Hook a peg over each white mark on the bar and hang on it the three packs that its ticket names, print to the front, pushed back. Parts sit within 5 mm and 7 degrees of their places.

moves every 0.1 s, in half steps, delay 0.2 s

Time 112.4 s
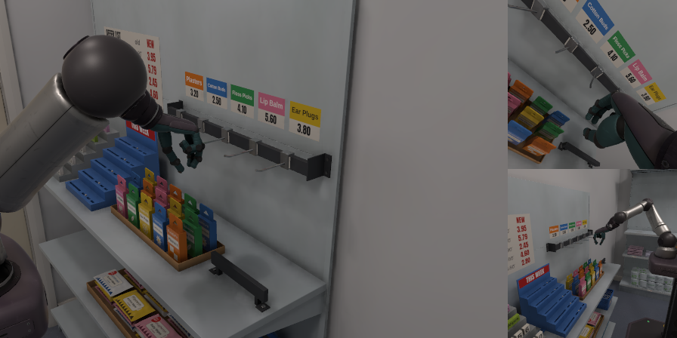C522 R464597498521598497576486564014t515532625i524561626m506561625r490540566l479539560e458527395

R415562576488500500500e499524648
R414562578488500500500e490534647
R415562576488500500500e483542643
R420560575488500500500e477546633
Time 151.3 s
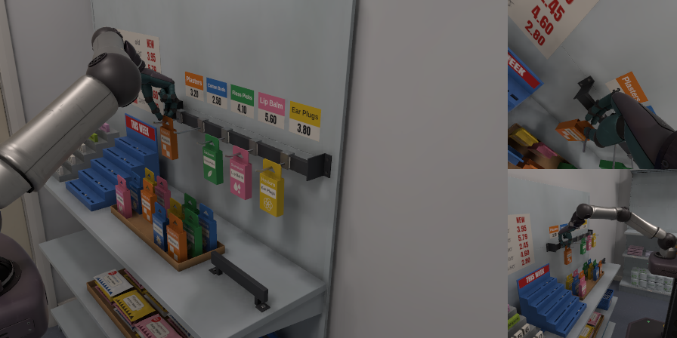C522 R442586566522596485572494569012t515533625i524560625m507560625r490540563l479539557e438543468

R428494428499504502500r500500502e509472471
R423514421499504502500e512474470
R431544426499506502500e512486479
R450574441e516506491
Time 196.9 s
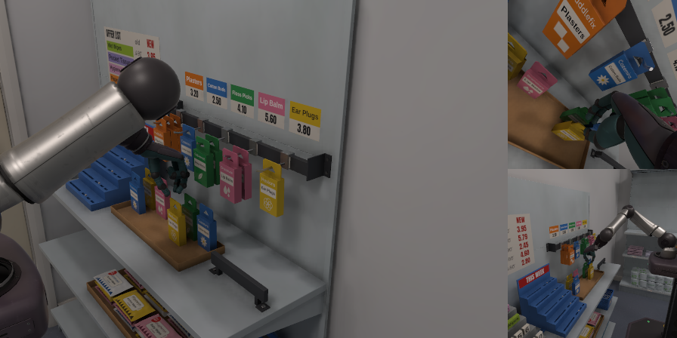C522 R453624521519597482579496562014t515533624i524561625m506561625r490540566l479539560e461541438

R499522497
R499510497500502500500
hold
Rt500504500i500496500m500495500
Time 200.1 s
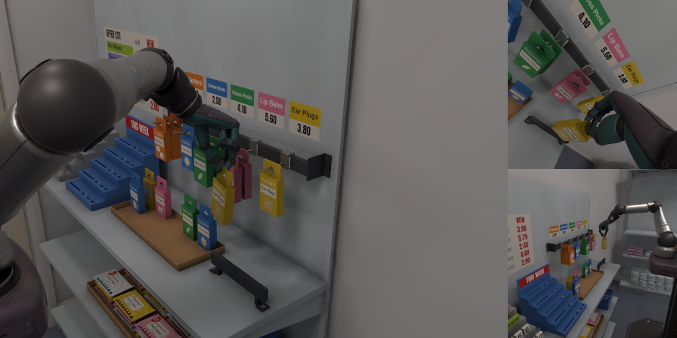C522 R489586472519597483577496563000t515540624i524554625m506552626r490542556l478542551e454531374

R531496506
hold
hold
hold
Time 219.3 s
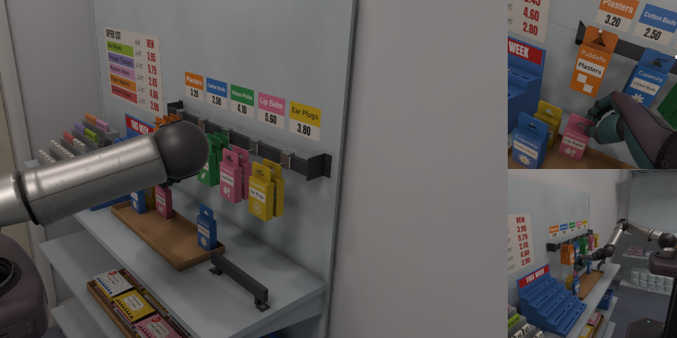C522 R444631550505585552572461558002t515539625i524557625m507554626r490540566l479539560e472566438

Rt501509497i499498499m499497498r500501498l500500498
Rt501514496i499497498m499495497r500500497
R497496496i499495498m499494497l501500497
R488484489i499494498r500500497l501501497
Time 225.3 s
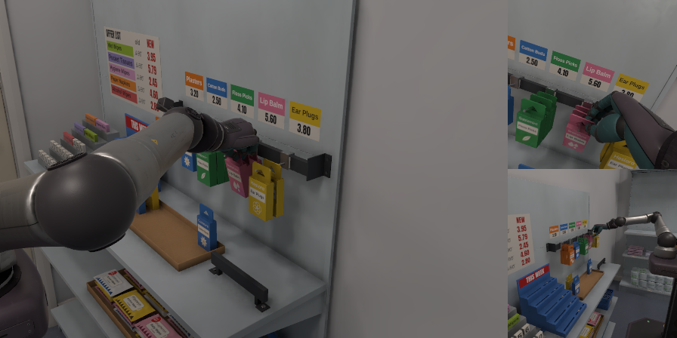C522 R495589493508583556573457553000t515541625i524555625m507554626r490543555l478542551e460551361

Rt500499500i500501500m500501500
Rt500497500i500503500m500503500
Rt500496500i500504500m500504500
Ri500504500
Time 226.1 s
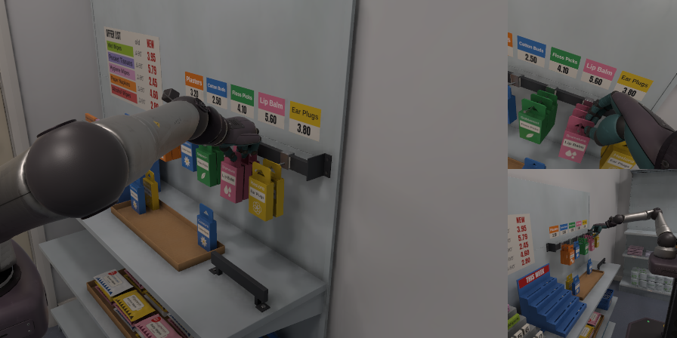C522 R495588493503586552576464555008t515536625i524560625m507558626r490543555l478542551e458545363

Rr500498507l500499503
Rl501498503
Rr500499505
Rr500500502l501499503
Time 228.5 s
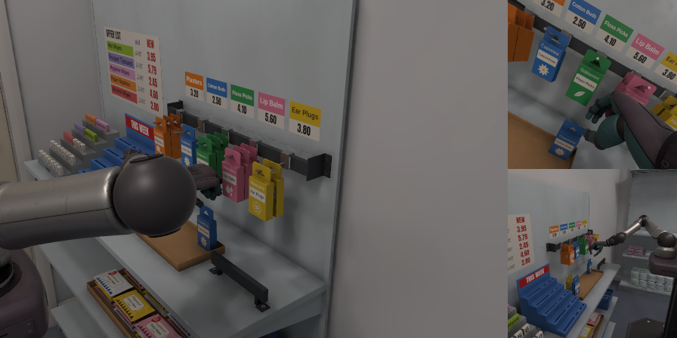C522 R476621503518589542569458558016t515531625i524562625m506563626r490540566l479539559e473561381

R500500500
hold
hold
hold
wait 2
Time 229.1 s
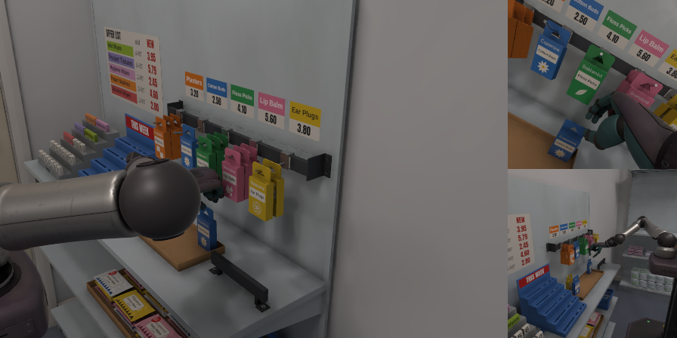C522 R477622504518589542569458558016t515531625i524562625m506563626r490540566l479539559e474563383

R501510503
R502520508498500499500
R504530509
R504532509
R502530508
R501526507
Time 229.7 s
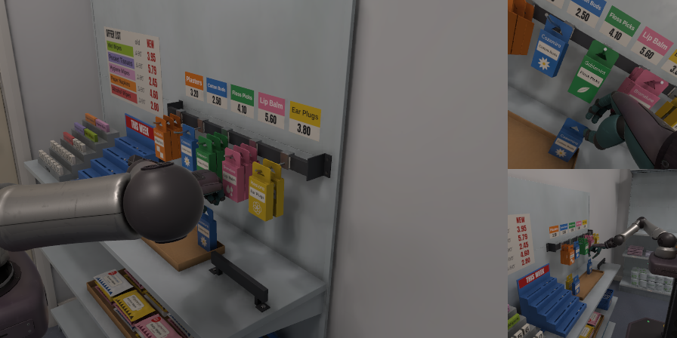C522 R477625505519589542569458559016t515531625i524562625m506563626r490540566l479539559e475565385

R500516504
hold
R498502499
Rt500506500i500495500m500494500
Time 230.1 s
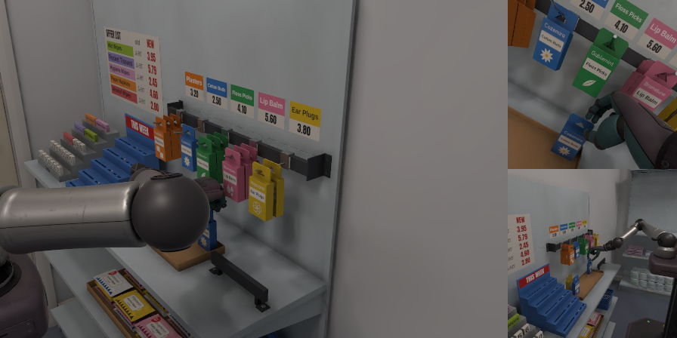C522 R478630506519589542569458559016t515531625i524562625m506563626r490540566l479539559e477569386

hold
Rt500506500i500495500m500494500
Rt500506500i500495500m500494500
Rt500505500i500495500m500494500
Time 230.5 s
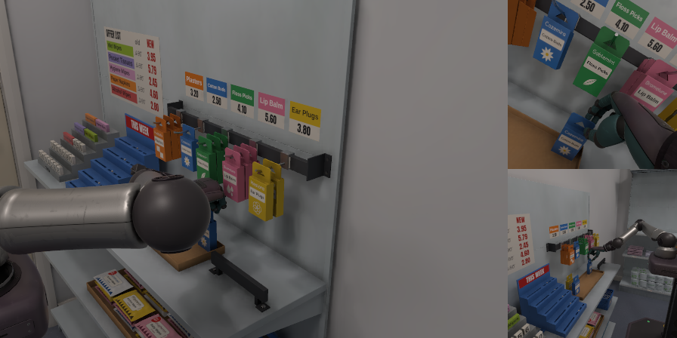C522 R478630507519589542569458559009t515535625i524559625m506559626r490540566l479539559e477570387

Rt500505500i500495500m500495500
Rt500504499i499499500m500498499
Rt501508497i499497498m500497497r500500499
Rt501512495i498495497m500495496r500500497l501500497
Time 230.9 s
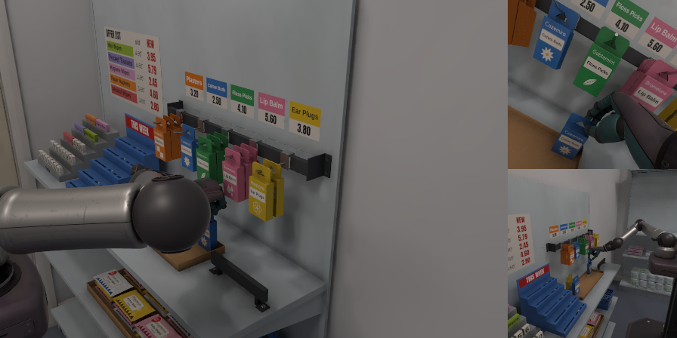C522 R478630507519589542569458559001t515539625i524555626m506554627r490540566l479539559e477570387

Rt502513495i499494497m499494496
R496496498t501512496m499494497r500500497
R488484489r500500497l501500498
R477468480l500500498
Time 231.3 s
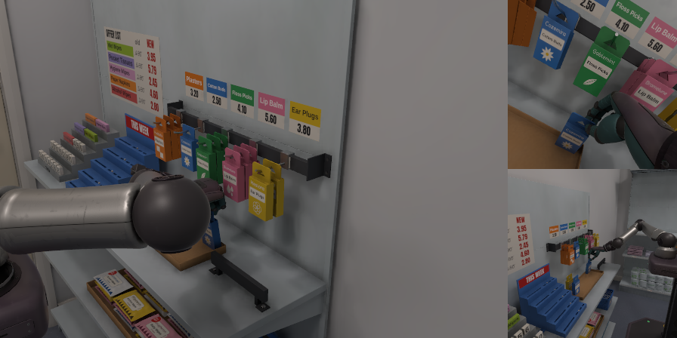C522 R478630507519589542569458559000t515540624i524555625m507553625r490540564l479539557e477570387

R465448469499500502500r500500497l500500498
R453432465497500505500r500500497l500500498
R441418474494500506500
R434406491492502507500r500501497l500501498
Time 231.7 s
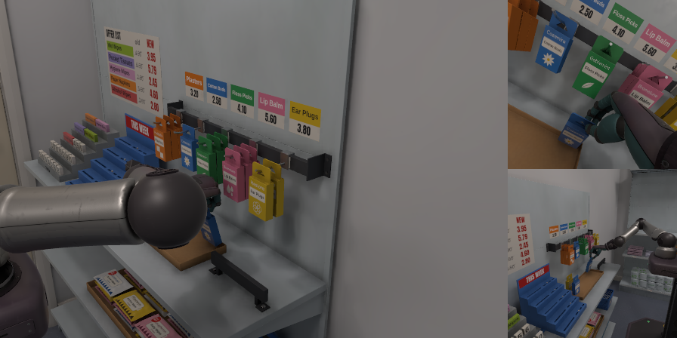C522 R475626504518589541569458559000t515540624i524554625m506553625r490540561l479539555e476566384

R431402521491502509500
R429404546490500510500
R430404562491500511500
R429406566491500511500m500495498r500501499l500501499
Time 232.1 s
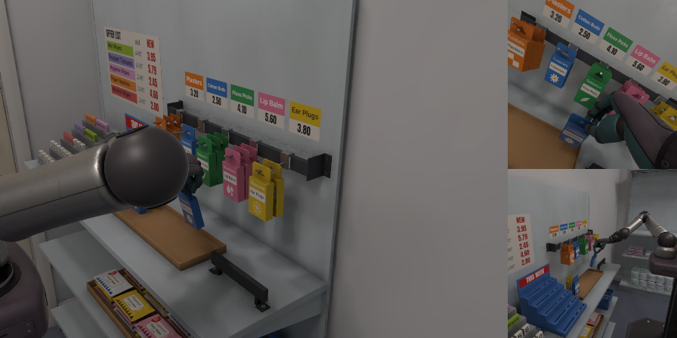C522 R465611502515591538572464560000t515540624i524554625m506553625r490540558l479540552e470550385

R436408567492500510500
R446416569492500510500
R469434569r499501499l500501499e486476575
R494454570497500505500e495492568
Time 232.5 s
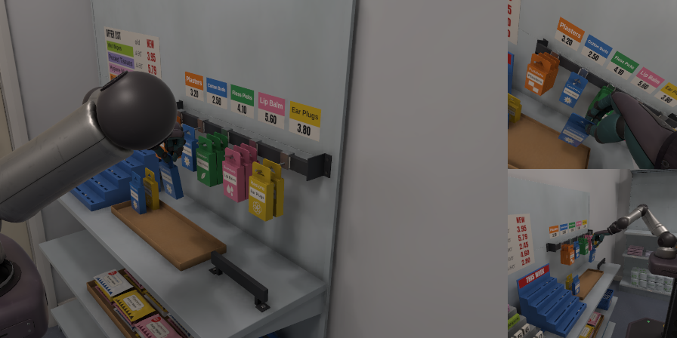C522 R453595513509594533574471561000t515541624i524554625m506554625r490541557l478541551e466537398

R512474561498500504500e501504556
R520486547e504510543
R514492528e503508524
hold
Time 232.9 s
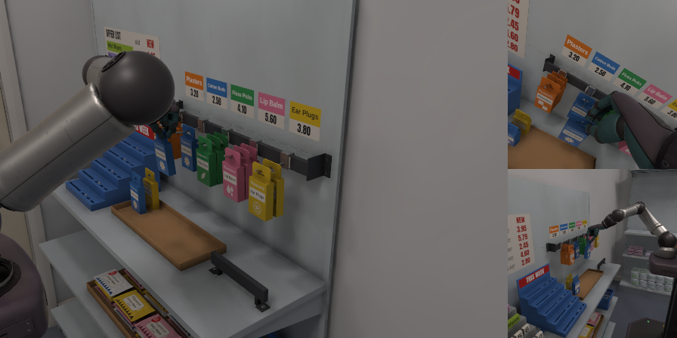C522 R450586525506595530575476562000t515541624i524554625m506554625r490542556l478542551e464534410

hold
hold
hold
hold
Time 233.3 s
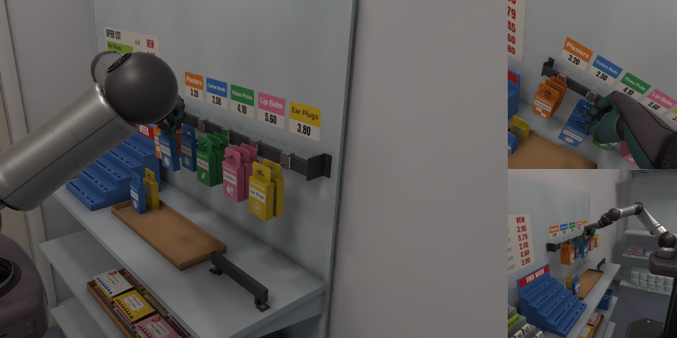C522 R452585529505595530575476562000t515541624i524554625m506554625r490542556l478542551e464535412

hold
R502500496
hold
hold
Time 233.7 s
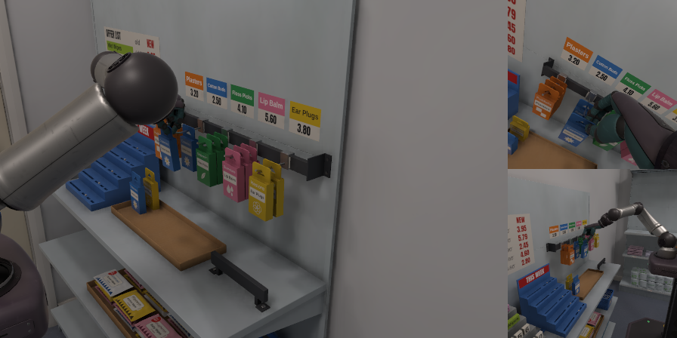C522 R452585529506595530575476562000t515541624i524554625m506554625r490542556l478542551e464535412

hold
R503498499497500505500
R505498503493500508500
R511500506491500511500
R511500509491500511500
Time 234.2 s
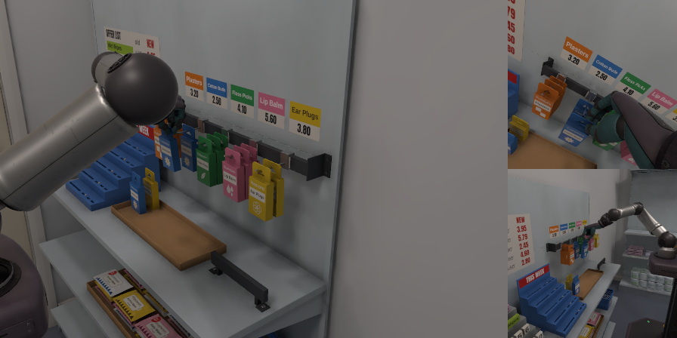C522 R452586529505595530575477562000t515541624i524554625m506554625r490542556l478542551e464535412

R517500511493500508500
R520500513
R522504514
R519506515
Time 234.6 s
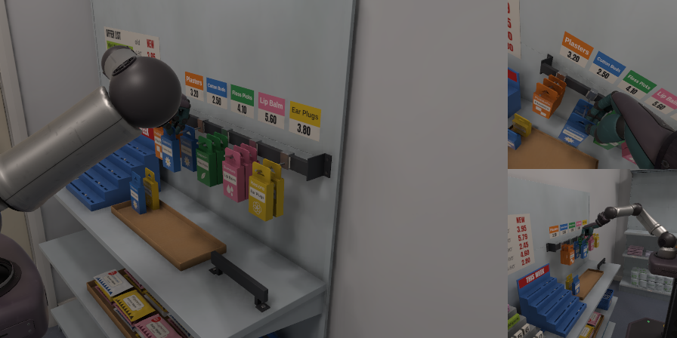C522 R454586530499597525576485563000t515541624i524554625m506554625r490542556l478542551e465537414

R517510514500500500500
R517510511t501509497i499497499m500496498r500501500
R512508507t500503499i500499500m500499499
Rt500499500i500501500m500501500r500499500e506510506
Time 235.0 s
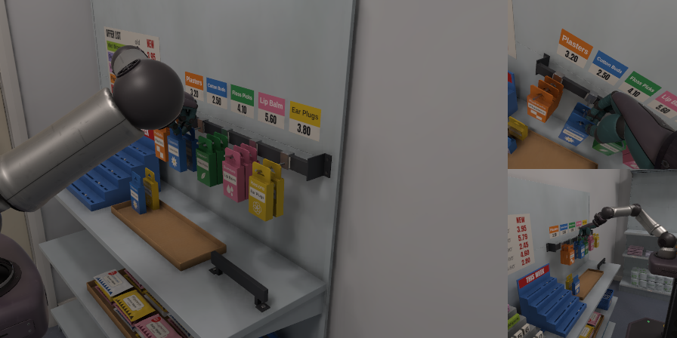C522 R458587533498597524576486563000t515541624i524554625m506554625r490542556l478542551e466538416

Rt500497500i500503500m500503500r500499500
Rt500496500i500504500m500504500
Ri500503500
Ri500499500r500500501l500499501
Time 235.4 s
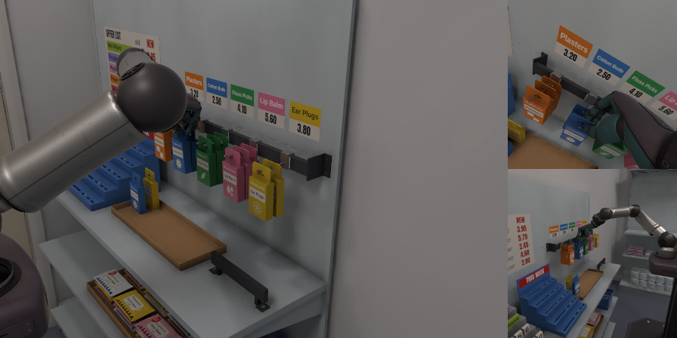C522 R459588534498597524576486563002t515539625i524556625m507555625r490542556l478542550e467539417

Ri500499500r500499504l500500503
Rr500499503l500499503
Ri500501500r500499506l501498506
hold
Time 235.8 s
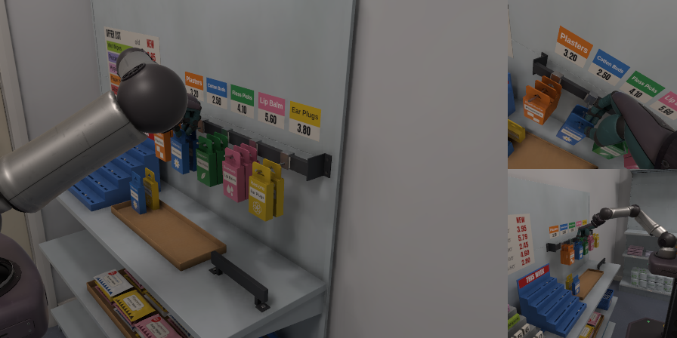C522 R459588534498597524576486563007t514536625i524557625m507558625r490541557l478541552e467540417

Rr500500504l500500503
Rr500501503l500500502
Rr500500502
Rr500500502
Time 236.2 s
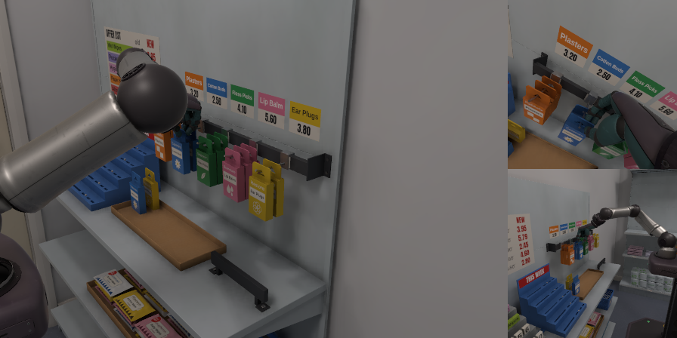C522 R459588534498597524576486563007t515536625i524558625m507558625r490540563l478539557e467540417

R497488496t500497500i500503500m500502500l501500501
R495470497
R480462496498500499500m500503500
R455468496495502497500
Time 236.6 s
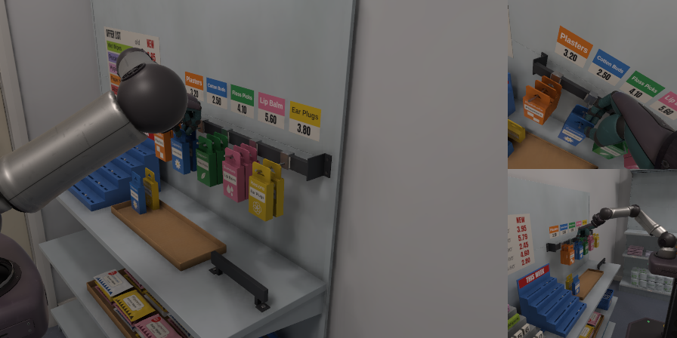C522 R459588534498597524576486563008t514535625i524558625m507558625r490540565l478539558e467539417

R423484499491502495500t501499500e472470539
R396498502485504494500e463468559
R387518511482504492500e456472583
R392538527480506491500e449484605
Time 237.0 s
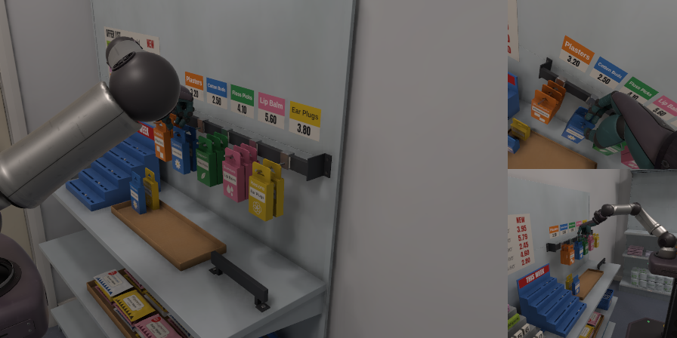C522 R453583534500598521576486563013t515533625i524561625m507561625r490540566l479540559e463535420

R403560543478506490500e449502622
R414572553476506489500e446520632
R420580559476504489500e442534635
R423582561477504487500e437544632
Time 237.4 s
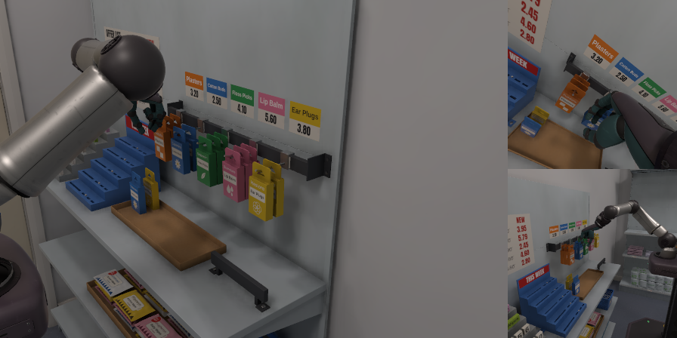C522 R435589538505599510578490562014t515532625i524561625m507561625r490540566l479540559e455532436

R431584563479504488500e431554626
R441586566479504488500e427564620
R460588569480504491500e430572607
R481584572482504492500e435576592
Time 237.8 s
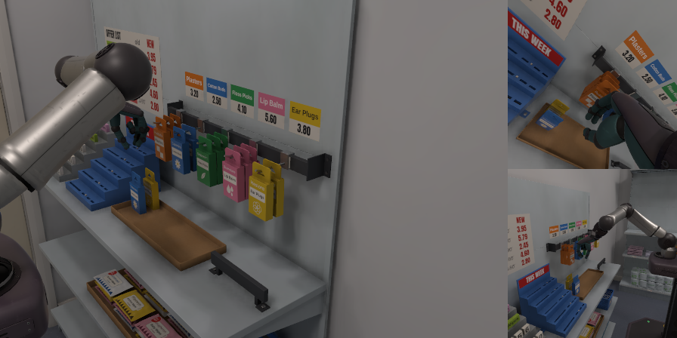C522 R422603548512599495579493561014t515532625i524561625m507561625r490540566l479540559e445539459

R498574565486502492500e447568571
R505556549491502495500e460556551
R506534531495500497500
R504516514
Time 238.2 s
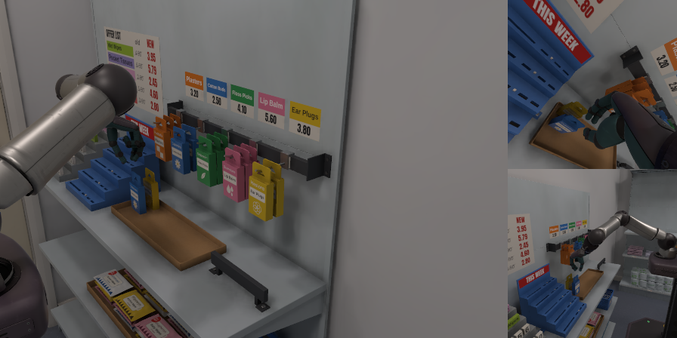C522 R417618560517597483580497560014t515532625i524561625m507561625r490540566l479540559e434551475

hold
hold
hold
hold
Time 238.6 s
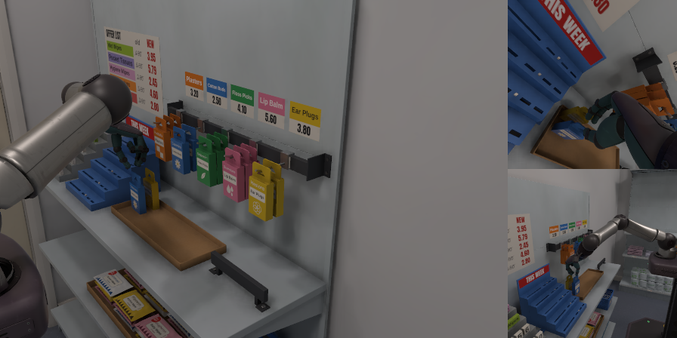C522 R418623564518596480580497560014t515532625i524561625m507561625r490540566l479540559e431555479

R499512497501500498500
R499528497503498499500
R499538497
R501534498
R499522497
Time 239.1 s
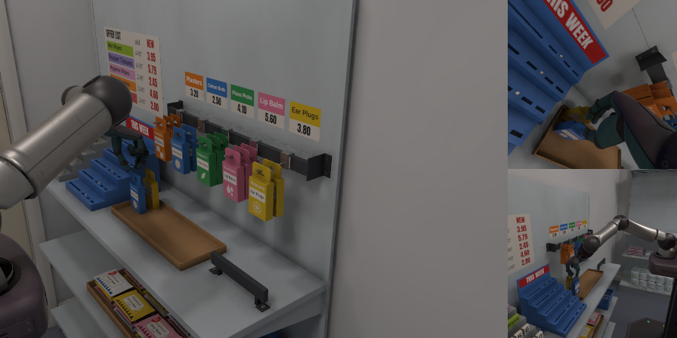C522 R418626565518597481580496560014t515532625i524561625m507561625r490540566l479540559e431556479

R499510497
hold
Rt500506500i500496500m500495500
hold
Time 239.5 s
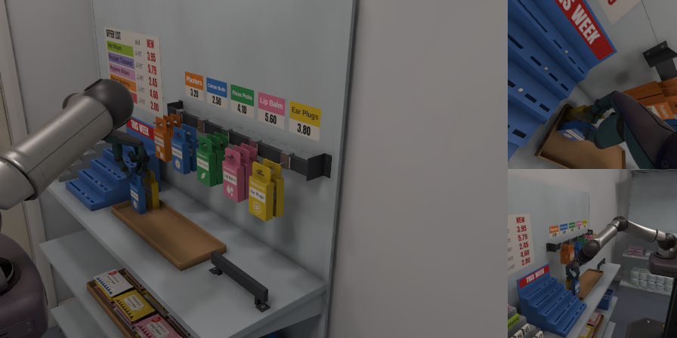C522 R418630565518597482580496560014t515532625i524561625m507561625r490540566l479540559e431558480

Ri500496500m500495500
Rt500505500i500495500m500495500
Rt500505500m500495500
Rt500505500i500495500m500495500
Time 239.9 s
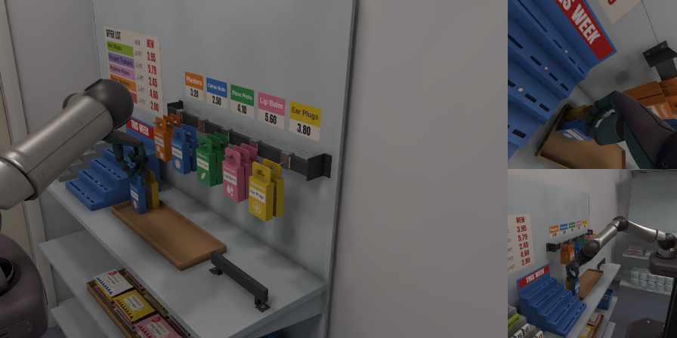C522 R418630565518597482580496560004t515538625i524557625m507556625r490540566l479540559e431558480

Rt500503499i499499500m500499499
Rt500508497i499498499m499497498r500500499
Rt501512495i498496498m499495497r500500497l500500497
Rt501513495i499495498m499494497
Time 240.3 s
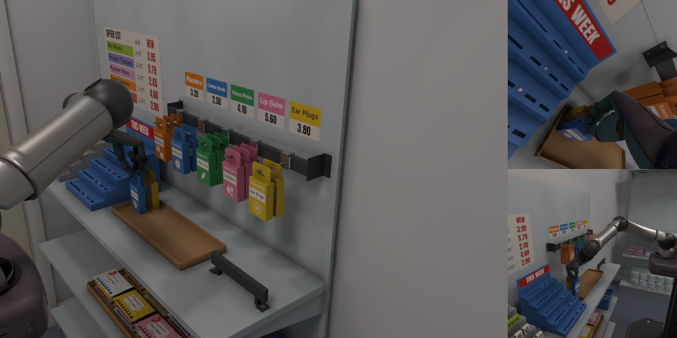C522 R418629565518597482580496560000t515539625i524554626m507554626r490540566l479540559e431558480

R498496495i499494498m499493497r500500497
R493480492r500500497l501501498
R487458486l501501498
R485432482m500494497r500500497l501501498e500470488
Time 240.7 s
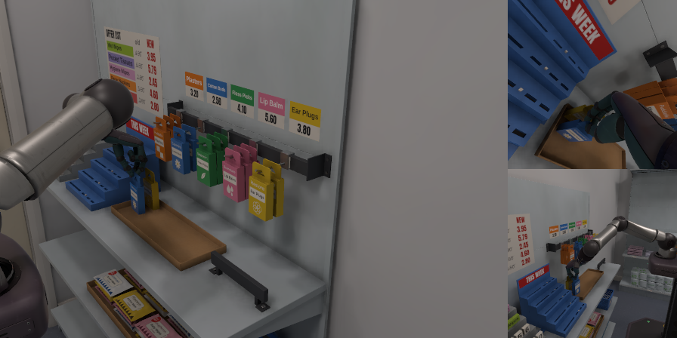C522 R418629564518597482580496560000t515541624i524554625m506554625r490540562l479540556e431558480

R490412476500498500500l500500498e504458480
R509404459r500501497l500500498e521446461
R531402439500498500500e538436443
R547406423r500501498l500501498e549432427
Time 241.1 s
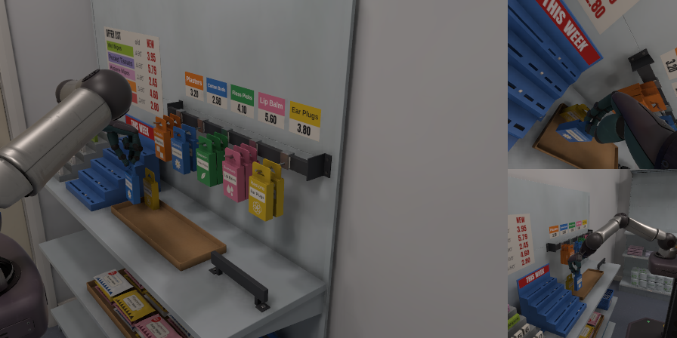C522 R416618562518597482579496561000t515541624i524554625m506553625r490540559l479541553e431553478

R555410416500498500500e553432415
R557414413498498499500r500501498e550436409
R560416412498498499500e543440405
R561422417498498499500e539446405
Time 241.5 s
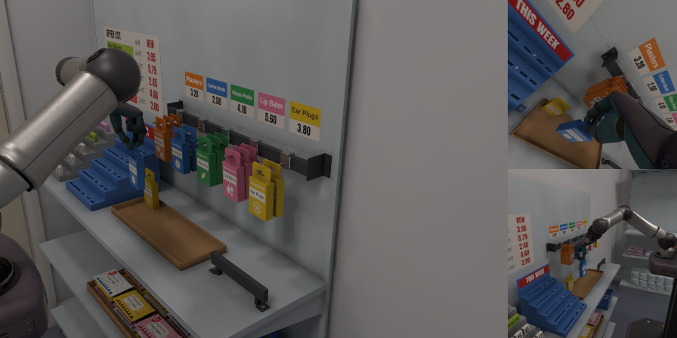C522 R424602549519597483579496562000t515541624i524554625m506553625r490541557l478541551e439541466

R565428428500498500500e532454408
R568444451e528470429
R571462475500498500500e523488451
R565478495e519500474
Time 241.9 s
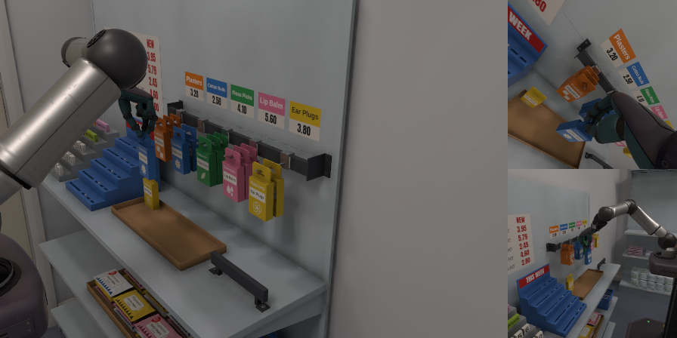C522 R435589536519597483578496563000t515541624i524554625m506553625r490542556l478542551e446531449

R554488505
R534492505
R518496501
hold
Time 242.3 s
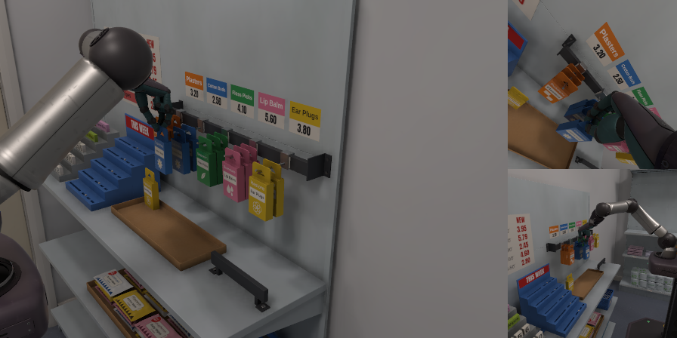C522 R445585535519597483577496564000t515541624i524554625m506553625r490542556l478542551e450530442

hold
R499498497
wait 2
R507498504501496498500
R514498512502492496500
R521500516502492496500
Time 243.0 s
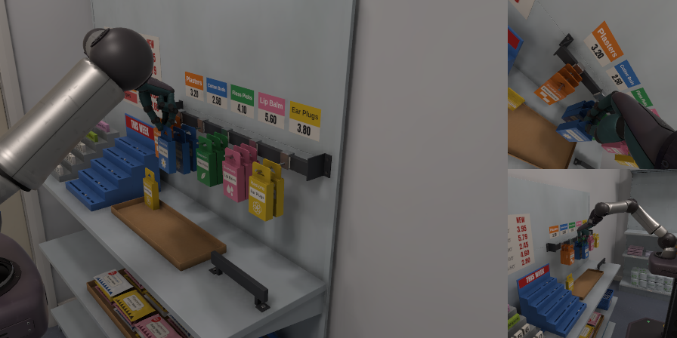C522 R447585536519597483577496563000t515541624i524554625m506553625r490542556l478542551e450530442

R523502520502494496500
R523506517
R519506515505498496500
R514506508511500488500e504504500
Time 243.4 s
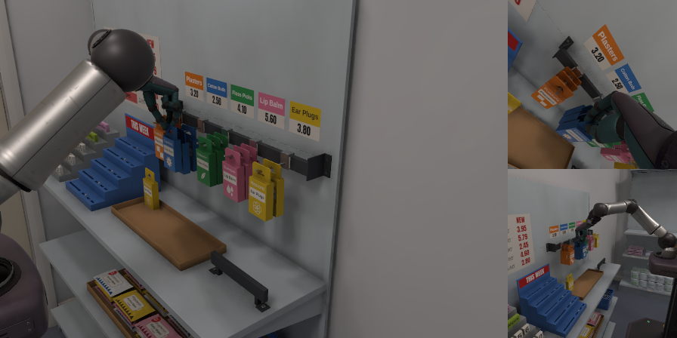C522 R450585538522596484574494566000t515541624i524554625m506553625r490542556l478542551e451531443

R506502501518500480500e499496493
R501500498524500472500
R497500496527500467500
R497500496526500469500t500511496i498494497r499501500
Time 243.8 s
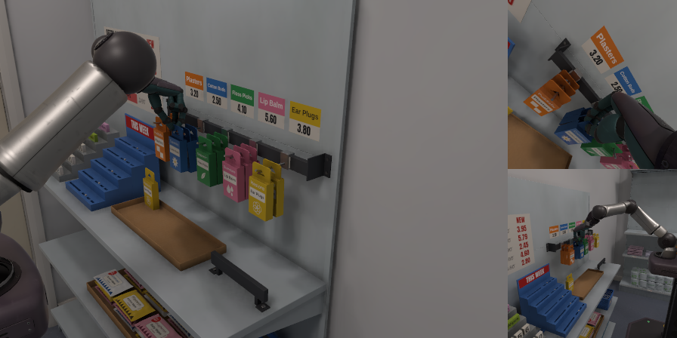C522 R453587541528596489574486566000t515541624i524554625m506553625r490542556l478542551e451531443

R499500497522500473500
R504500500514500483500
R510498503508500490500e503506506
R510498503500500500500
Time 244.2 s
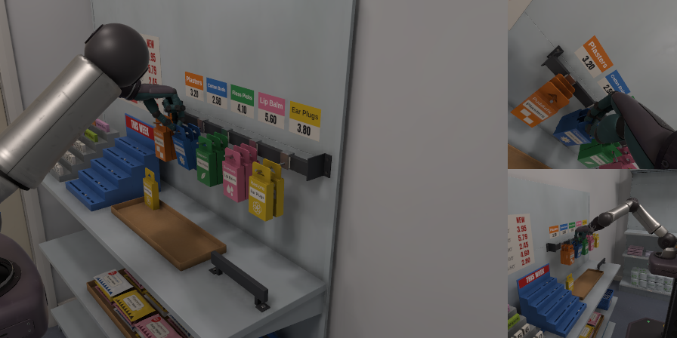C522 R453587541544590503569464563000t515541624i524554625m506553625r490543556l478542551e448528442

R508498502496500507500
R504500500490500515500
R504500500486500517500
R504500502486500517500
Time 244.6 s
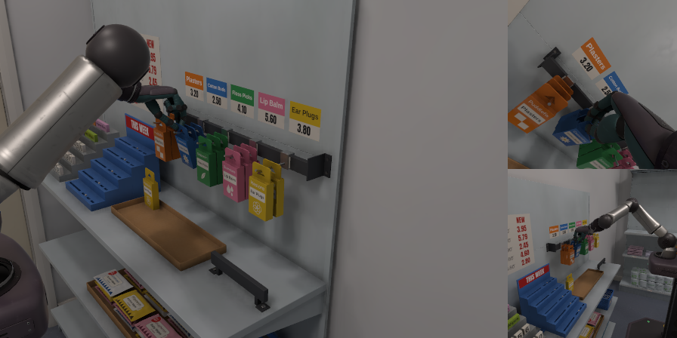C522 R455587543546588505568461562000t515541624i523554625m506553625r490543556l478542551e449529442

R502500501490500515500t501508498i499496499m500495498
R501500498493500508500t500503499i500499499m500498499
Rt500499500i500501500m500501500
Rt500497500i500503500m500503500
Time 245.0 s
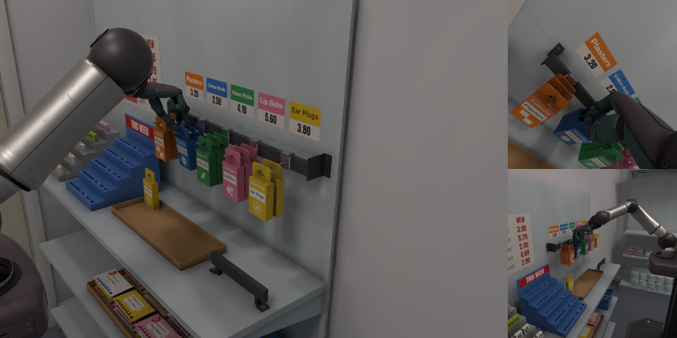C522 R455587543537593498571473564000t515541624i523554625m506553625r490543556l478542551e450530443

R499498497t500496500i500504500m500504500
Ri500503500
Ri500501500r500499502l500499501
Rr501497504l501497503
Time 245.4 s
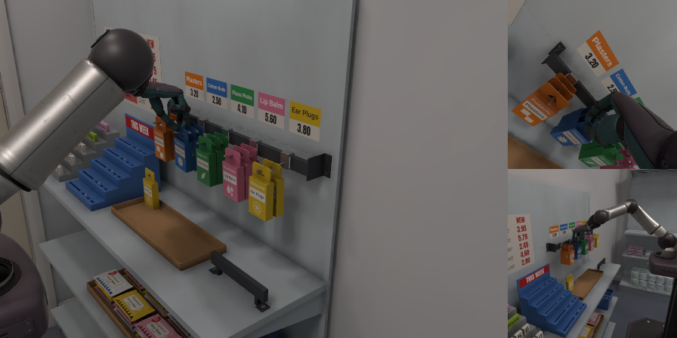C522 R455588543536593496572475565004t515538625i524557625m506556626r490543556l478542551e450530443

Rr500498506l501498505
Rr500499504l500499503
Rr500500502l500500502
Rr500500502l500500502
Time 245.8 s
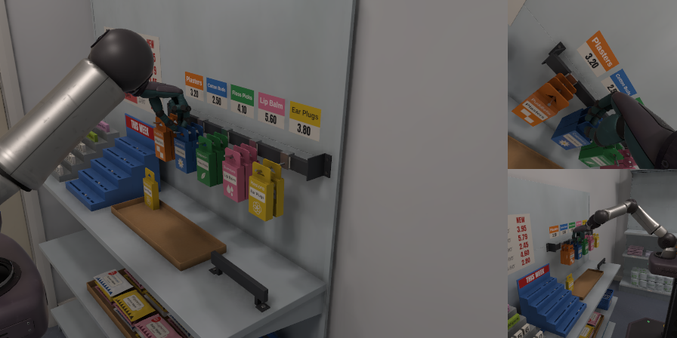C522 R455588543536593496572475565007t515536625i524558625m507558626r490540560l479539554e450530443

hold
Rr500500502
Rr500500502l501500502
Rr500500502
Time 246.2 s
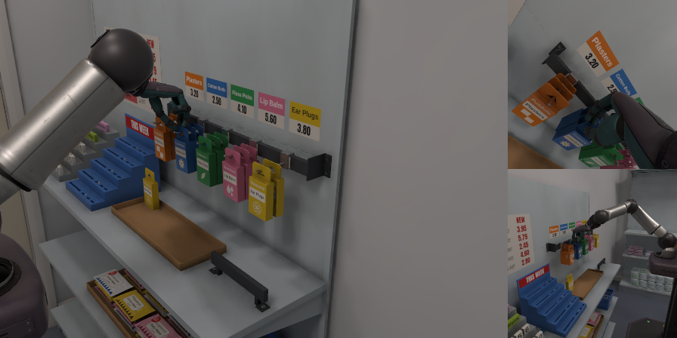C522 R455588543536593496572475565007t515536625i524558625m507558626r490540563l478539557e450530443

Rr500500502
Rl500500501
hold
R500494496t500497500i500503501m500502500
